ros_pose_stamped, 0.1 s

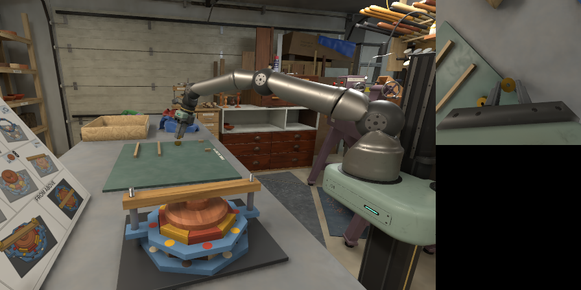R 561 -587 38, 31 -8 -95, -64 -76 -15, 31. Base. Camera 646 517 293, -24 -93 -27, -97 24 1
pose: {position: {x: 0.5607, y: -0.5871, z: 0.0379}, orientation: {x: -0.923, y: 0.348, z: -0.162, w: 0.018}}
gripper: {position: 0.0313}
base: {forward: 0.0000, left: 0.0000, turn_left: 0.000}

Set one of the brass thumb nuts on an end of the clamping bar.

pose: {position: {x: 0.5565, y: -0.5484, z: 0.0589}, orientation: {x: -0.954, y: 0.264, z: -0.141, w: 0.007}}
gripper: {position: 0.0183}
base: {forward: 0.0000, left: 0.0001, turn_left: 0.000}
